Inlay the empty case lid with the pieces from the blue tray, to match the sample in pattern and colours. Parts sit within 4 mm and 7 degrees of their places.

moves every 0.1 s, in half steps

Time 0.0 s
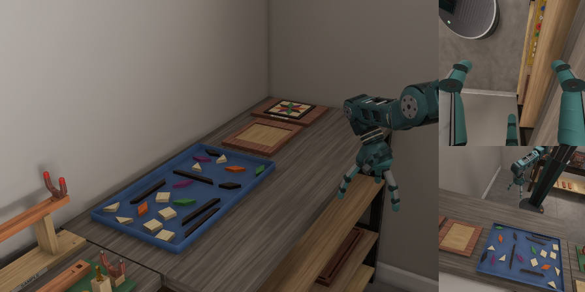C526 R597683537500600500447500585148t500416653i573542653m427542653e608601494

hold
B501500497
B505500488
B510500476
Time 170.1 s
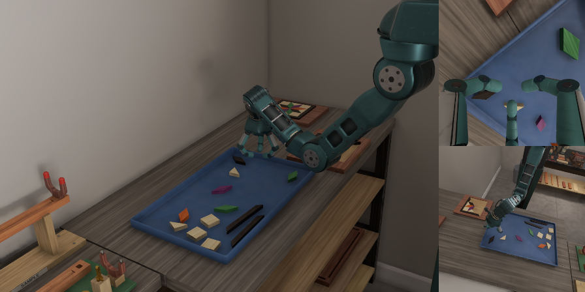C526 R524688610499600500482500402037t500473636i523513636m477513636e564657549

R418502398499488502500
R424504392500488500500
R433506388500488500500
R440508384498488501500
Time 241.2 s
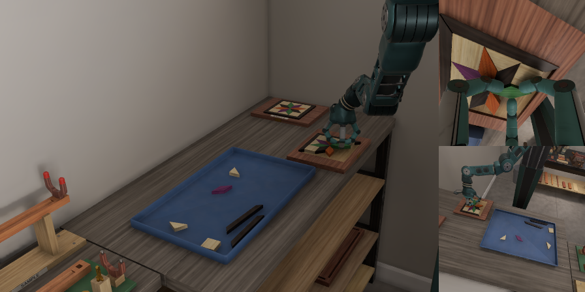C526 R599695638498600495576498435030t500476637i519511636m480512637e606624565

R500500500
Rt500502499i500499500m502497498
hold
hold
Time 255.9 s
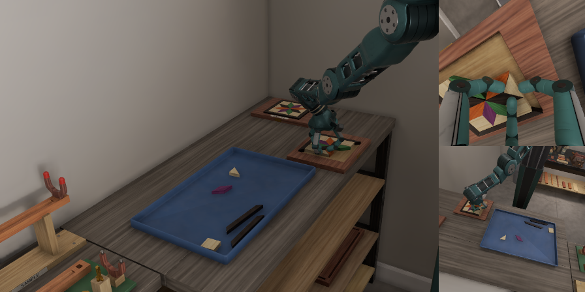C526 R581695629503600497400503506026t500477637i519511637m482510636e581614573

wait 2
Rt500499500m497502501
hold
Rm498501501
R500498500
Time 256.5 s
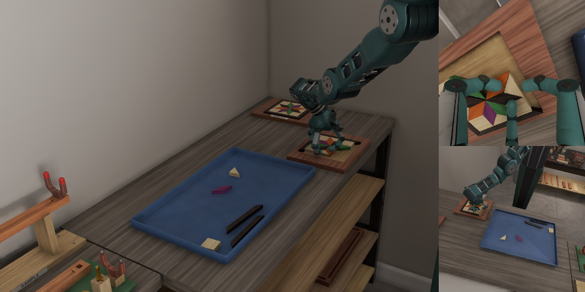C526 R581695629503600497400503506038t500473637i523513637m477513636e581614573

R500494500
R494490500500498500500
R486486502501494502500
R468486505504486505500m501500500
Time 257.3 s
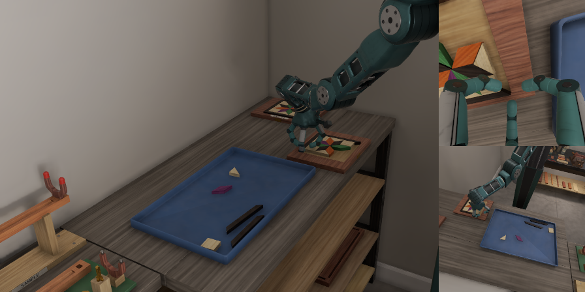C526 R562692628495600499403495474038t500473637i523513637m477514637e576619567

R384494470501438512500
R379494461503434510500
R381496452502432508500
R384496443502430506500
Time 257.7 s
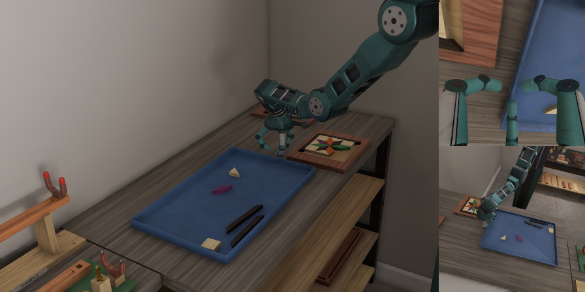C526 R536690620490599496427490432038t500473637i523513637m477514637e568622558

R390496433502430506500
R394498426503430503500
R399500420504428501500
R405502412506426498500
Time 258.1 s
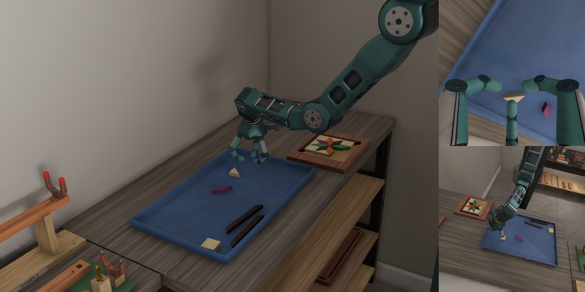C526 R514690604492599494472492404038t500473637i523513637m477514637e563626547

R412502408506426498500
R424506405508428498500
R433506411508434498500
R449508421508444498500
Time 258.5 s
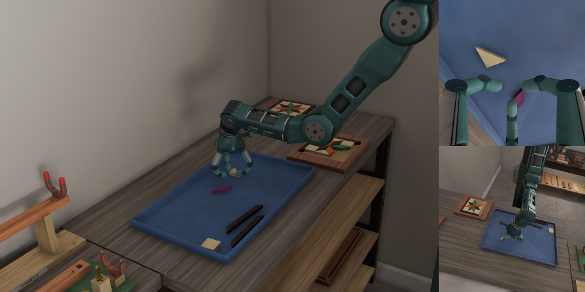C526 R498691584497600497522498403038t500473637i523513637m477514637e561630536

R461508436506454498500
R476510451503466497500
R484508465503476497500
R492506479501486498500
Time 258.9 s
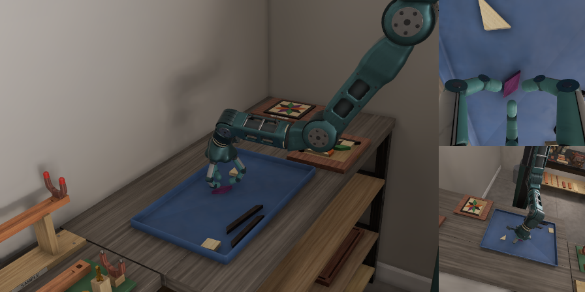C526 R493693575500600500544500410038t500473637i523513637m477514637e561631531

R497502490
R499500498
hold
hold
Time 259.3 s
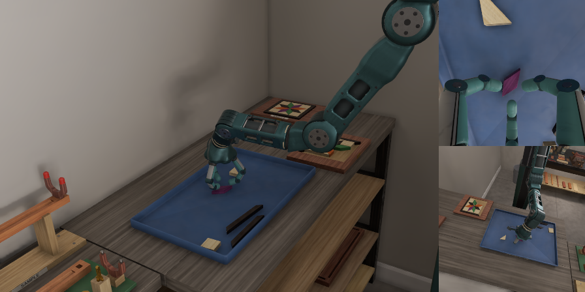C526 R493693574500600500545500411038t500473637i523513637m477514637e561631530

hold
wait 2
R500512500500502500500
R500524500
R498524499500502500500
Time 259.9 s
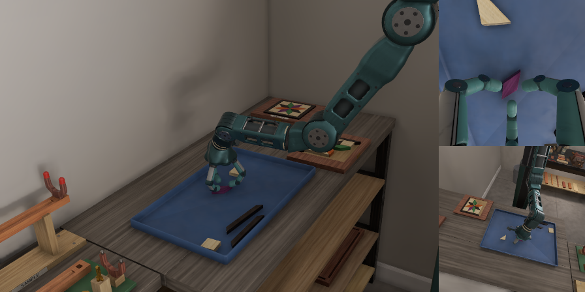C526 R493696574500600500544500410038t500473637i523513637m477514637e560631530

R498518499
R500510500
hold
R501502502
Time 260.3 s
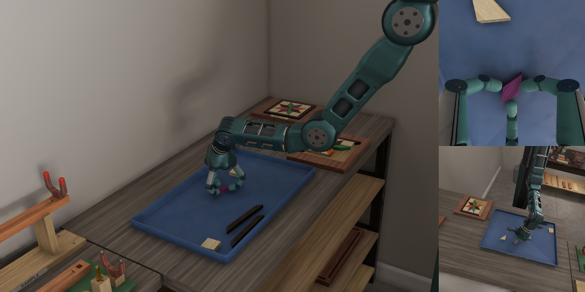C526 R493698574500600500544500410038t500473637i523513637m477514637e560631531

hold
R500500500
hold
Rt500503500i497498500m503498500
Rt500505500i495497500m505497500
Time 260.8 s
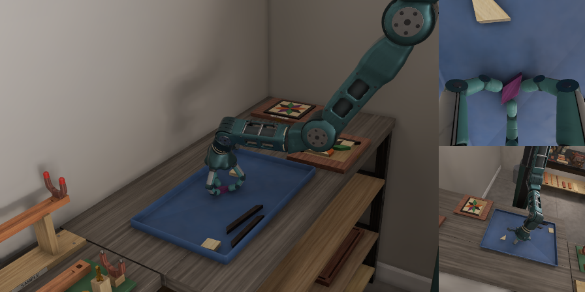C526 R493698574500600500544500410035t500474637i522513637m478513637e560631531

Rt500505500
Rt500504500i496497500m504497500
Rt500500499i498499498m502499498
R500500500i497498497
hold
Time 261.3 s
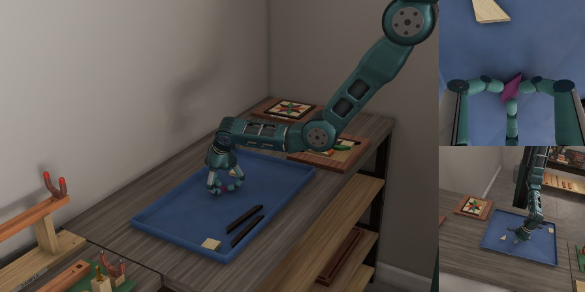C526 R493698574500600500544500410030t500475637i519511636m481511636e560631531

Ri499499499
hold
R500498500
R500486500
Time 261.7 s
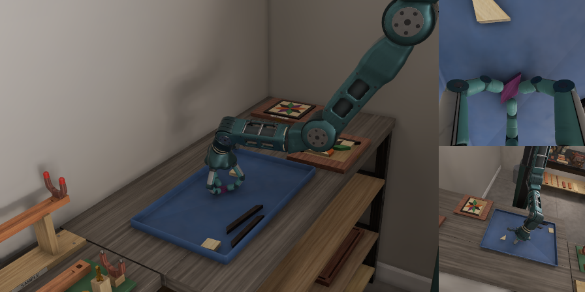C526 R493698574500600500544500410029t500475636i519511636m481511636e560631531

R502472501500502500500t500502499i499499500m501499500
R511464518501508502500i499499500m501499500
R525464539501514502500i499499500m501499500
R543474563500524500500t500502499i499499500m501498500
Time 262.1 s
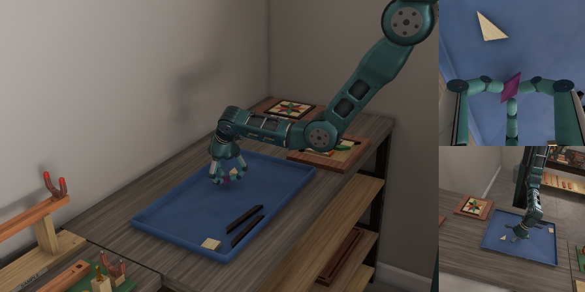C526 R497691579499600500537501407029t500475636i519511636m481511636e562632531

R561488583498534501500i499498499m501498500
R576494595498542501500i499498499m501498499
R587496596500544500500
R594496592502544499500
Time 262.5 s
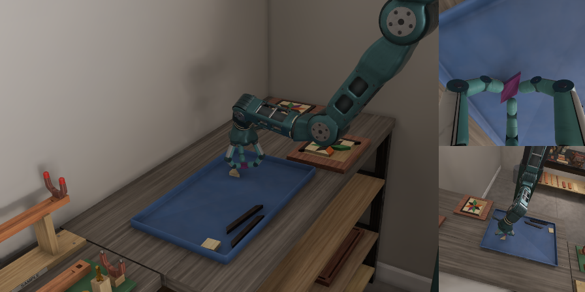C526 R513689599499600500508500400029t500475636i519511636m481511636e566631539

R599498587500544500500i499498499m501498499
R605498579500544500500i499498499m501498499
R610498573500544500500i499498499m501498499
R614500566502546499500i499498499m501498499
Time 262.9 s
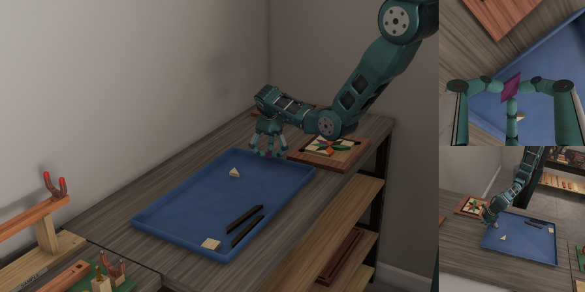C526 R536689616498600500475499403029t500475636i519511636m481511636e572631546

R616502559502544499500i499498499m501498499
R620502551499544498500i499498499m501498499
R624502544499544498500i499498499m501498499
R625502538499546498500i499498499m501498499
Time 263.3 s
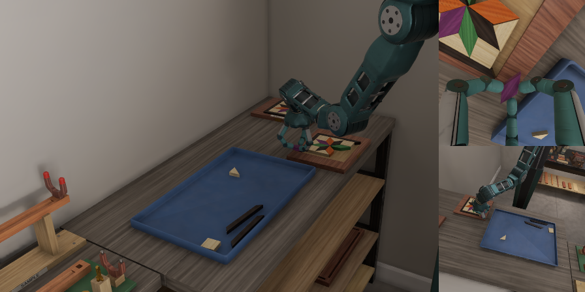C526 R562690626498600500445499417029t500475636i519511636m481511636e581631551

R625504530499544498500i499498499m501498499
R618502521499540498500i499498499m501498499
R607504512499536498500i499498499m501498499
R588504504499532496500i499498499m501498499
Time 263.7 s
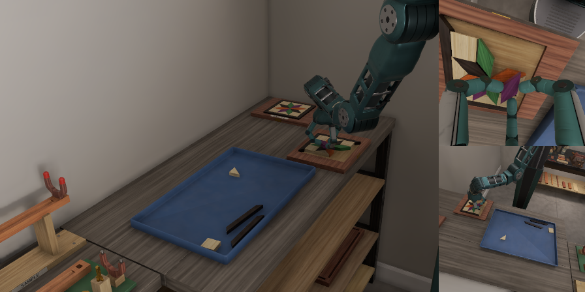C526 R586690630498600500423499436029t500475636i519511636m481511636e589631554

R569506501499526496500i499498499m501498499
R544510500499516498500i499498499m501498499
R525512499499508498500i499498499m501498499
R510508499i499498499m501498499
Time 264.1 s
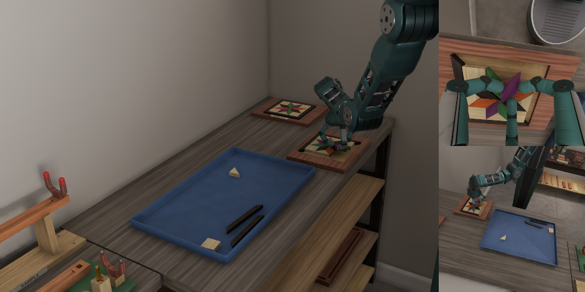C526 R595692630500600499417499445029t500475636i519511636m481511636e592631555

Ri499498499m501498499
Ri499498499m501498499
Ri499498499m501498499
Ri499498499m501498499
Ri499498499m501498499
Ri499498499m501498499
Ri499498499m501498499
Ri499498499m501498499
Ri499498499m501498499
R500500500502500499500i499498499m501498499
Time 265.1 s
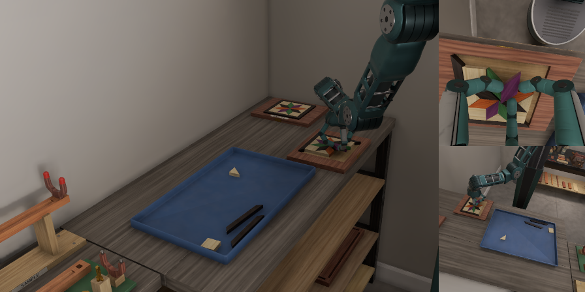C526 R595692630500600500417500445029t500475636i519511636m481511636e592631556

R499502498505502496500i499498499m501498499
R497504497507502494500i499498499m501498499
R497506497i499498499m501498499
R500508500502500499500i499498499m501498499
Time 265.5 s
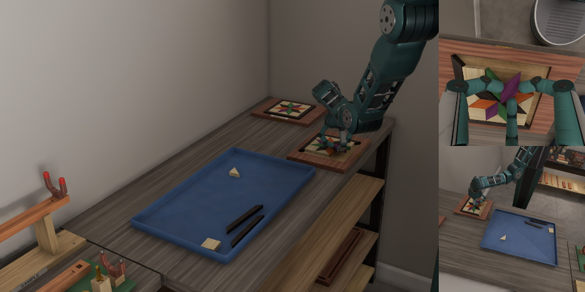C526 R595693630503600503416504445029t500475636i519511636m481511636e592632554

R500510500i499498499m501498499
R500510500i499498499m501498499
R497506505i499498499m501498499
R496504509i499498499m501498499
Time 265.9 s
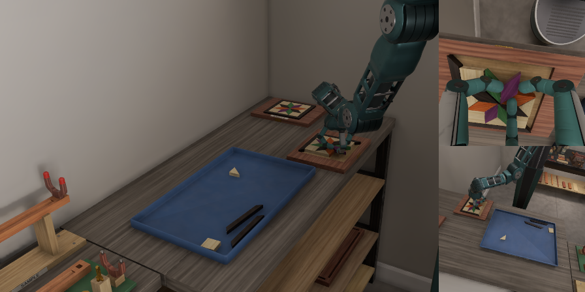C526 R594695630503600503416504445029t500475636i519511636m481511636e592632554

R496502509i499498499m501498499
R498502507i499498499m501498499
Ri499498499m501498499
Ri499498499m501498499
Ri500498499m500498499
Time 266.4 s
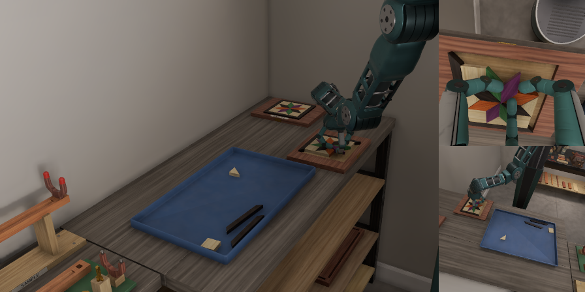C526 R594696631503600503416504445029t500475636i519511636m481511636e591631556

Ri500498499m501498499
Ri500498499m501498499
Ri500498500m501498500
Ri500499500m500499500
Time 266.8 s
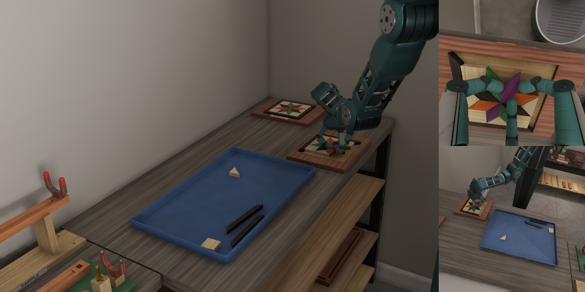C526 R594696631503600503416504445029t500475636i519511636m481511636e591631556

Rt500501500
Rt500499500i501500500m499500500
Rt500498500i501501500m499501500
Rt500497500i502501500m498501500
